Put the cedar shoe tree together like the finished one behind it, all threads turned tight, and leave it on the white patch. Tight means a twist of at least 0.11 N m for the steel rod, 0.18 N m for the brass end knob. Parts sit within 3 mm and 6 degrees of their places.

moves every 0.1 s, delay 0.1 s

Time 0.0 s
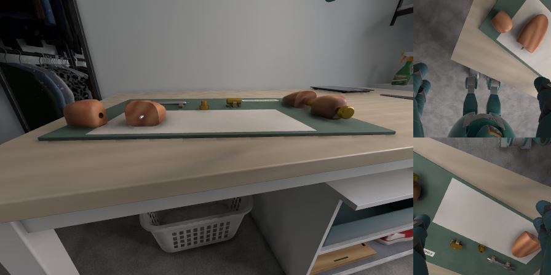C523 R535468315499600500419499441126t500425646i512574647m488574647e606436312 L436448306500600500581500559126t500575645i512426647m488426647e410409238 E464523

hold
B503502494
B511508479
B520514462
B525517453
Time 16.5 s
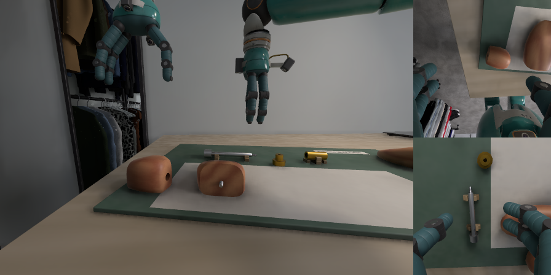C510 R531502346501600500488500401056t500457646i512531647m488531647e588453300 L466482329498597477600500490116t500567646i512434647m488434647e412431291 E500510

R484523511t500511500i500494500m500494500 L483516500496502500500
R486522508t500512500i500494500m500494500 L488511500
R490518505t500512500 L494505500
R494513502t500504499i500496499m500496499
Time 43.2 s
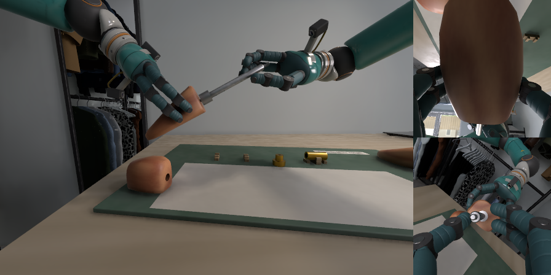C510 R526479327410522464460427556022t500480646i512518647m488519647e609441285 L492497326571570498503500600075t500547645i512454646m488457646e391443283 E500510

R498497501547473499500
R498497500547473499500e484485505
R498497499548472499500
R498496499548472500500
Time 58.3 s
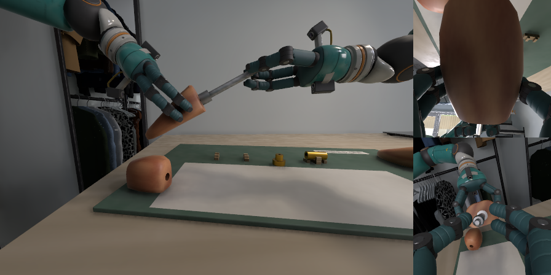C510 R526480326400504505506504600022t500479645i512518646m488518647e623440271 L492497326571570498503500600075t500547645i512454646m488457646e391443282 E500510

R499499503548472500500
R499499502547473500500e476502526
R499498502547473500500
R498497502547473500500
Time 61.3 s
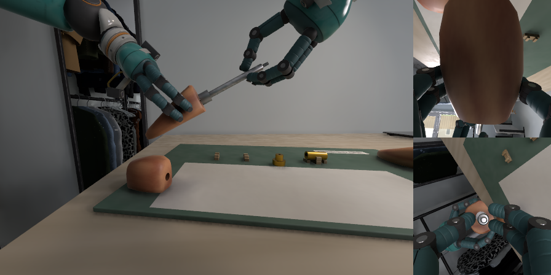C510 R526479325436564544543576451013t500484645i512515646m488514647e626433261 L492497326572570498503500600075t500547645i512454646m488457646e391443282 E500510

R500500499499501500500t500504501m500495500
Rt500504500i500496500m500494499
Rt500505500i500496500m500494500
Rt500500499m500497500
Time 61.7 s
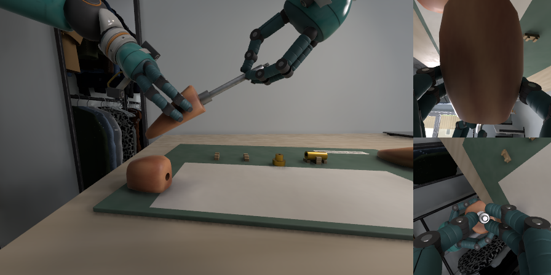C510 R526479325437564544542576450005t500488646i512511647m488508647e626433261 L492497326572570498503500600075t500547645i512454646m488457646e391443282 E500510

R500500500498501500500t500504498i500498499m500498499
R500500501495503500500t500512495i500493497m500493496
R500500501490506500500t500519491i500489495m500488494
R500499501483510500500t500520490i500487494m500486493
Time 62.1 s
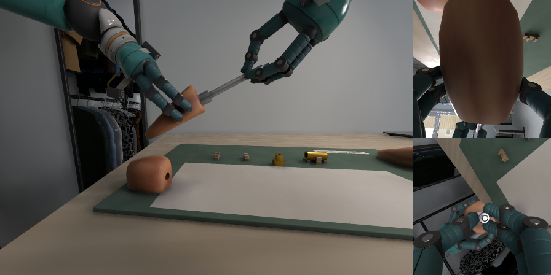C510 R526479325438567541540571442002t500490645i512509646m488508647e625432262 L492497326572570498503500600075t500547645i512454646m488457646e391443282 E500510

R499499502470517501500i500487494m500484492e484486514
R499498503459524501500t500516492i500489495m500485493
R499499504454527500500t500518491i500487494m500483492
R499500504453527500500
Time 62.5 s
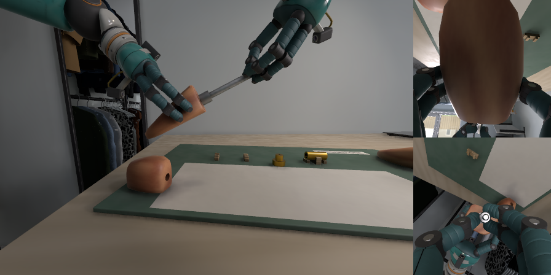C510 R526479325447583517513528405001t500490645i512509646m488508647e616427271 L492497326571570498503500600075t500547645i512454646m488457646e391443283 E500510

R500500504453527501500e475497524
R500501503453527501500i500488494e477500522
R501502503454527500500
R501502503454527500500
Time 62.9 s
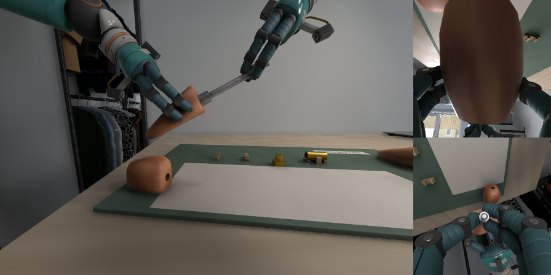C510 R526479326444580479474459412002t500490645i512508646m488509647e606428281 L492497326571570498503500600075t500547645i512454646m488457646e391443283 E500510

R501503503453527500500
R502504502453527500500
R502504501453528500500e499516509
R502504500453527500500
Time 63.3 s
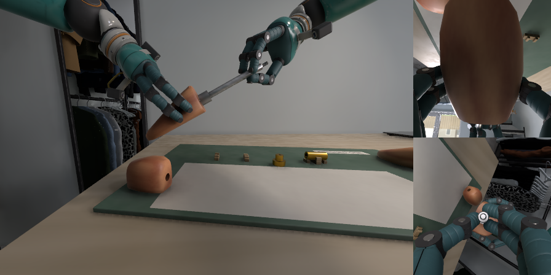C510 R526479326428554457451416475002t500490645i512508646m488509647e603435287 L492497326572570498503500600075t500547645i512454646m488457646e391443282 E500510

R502504499453527500500
R503504499453527500500
R503504498453527500500e519508489
R502503498453526500500
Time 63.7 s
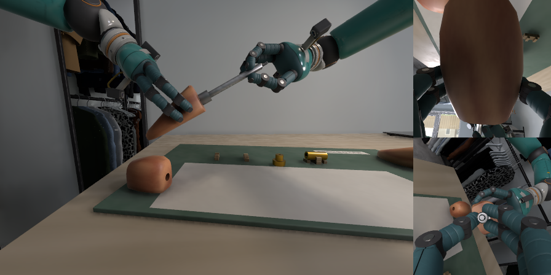C510 R526480326410522463460426554002t500490645i512508646m488509647e609441285 L492497326572570498502500600075t500547645i512454646m488457646e391443282 E500510

R501501497453526500500
R501501497453527500500
R501501496453527500500
R501500496453526500500e522495471
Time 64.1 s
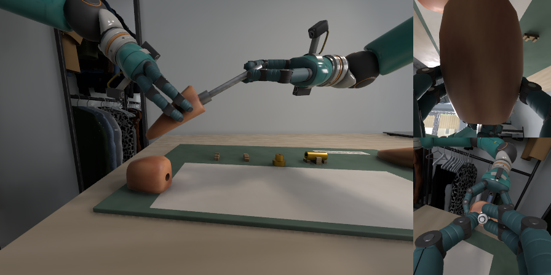C510 R526480325400504494494482598001t500490645i512508645m488509647e620442275 L492497326572570498502500600075t500547645i512454646m488457646e391443282 E500510

R501500496453526500500t500515492i500492496m500484492e519490469
R500499497453527500500t500513494i500493497m500485493
R500499497453527500500t500515493i500492497m500484492
R500498497455526500500t500517492i500490496m500483492
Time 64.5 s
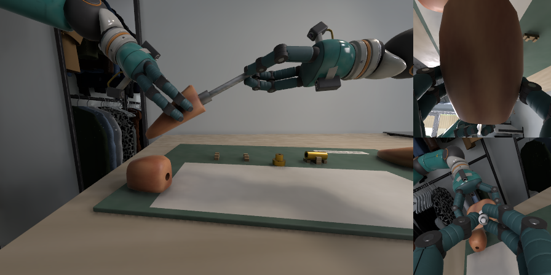C510 R526480325405511530532550581001t500490645i512508646m488508647e628438261 L492497326572570498502500600075t500547645i512454646m488457646e391443282 E500510

R500498498462523500500t500515493i500491496m500484492
R500499499470517500500t500513494i500492497m500486493
R500500500483510500500
Rt500512495i500493497
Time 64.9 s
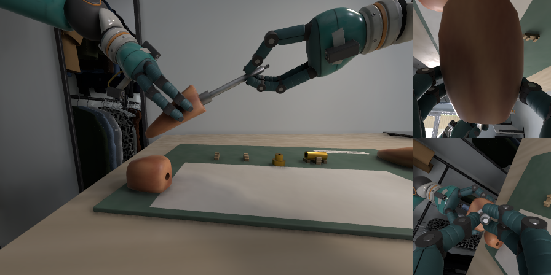C510 R526479325415527545547578541001t500490645i512509646m488508647e629435256 L492497326572570498502500600075t500547645i512454646m488457646e391443283 E500510

Rt500513494i500492496
Rt500514493i500490495m500484492
Rt500512495i500492497m500488495
R500500501501499500500t500504498i500497499m500496498
R501500501503498500500t500499500i500501500m500501500
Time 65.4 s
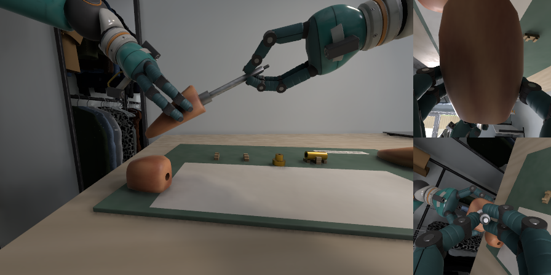C510 R526479325415527546547578540001t500490645i512509646m488508647e629434256 L492497326571570498502500600075t500547645i512454646m488457646e391443282 E500510

R501500501507496500500t500498500i500502500m500502500
R501500501514492500500t500497500i500504500m500504500e501508504
R501501502528484500500t500496500i500505500m500505500
R501502503541476500500t500492500i500507500m500510500
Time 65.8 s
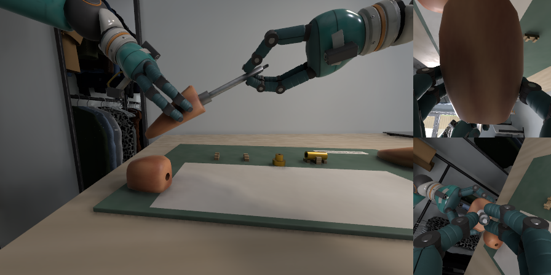C510 R526479325411521541543570557007t500487646i512512646m488510647e629437258 L492497326571570498502500600075t500547645i512454646m488457646e391443282 E500510

R501501503546473500500t500492499m500508500
R500501503547473500500t500495500m500505500
R500500503547472500500t500499500
R499500503547472500500i500501500
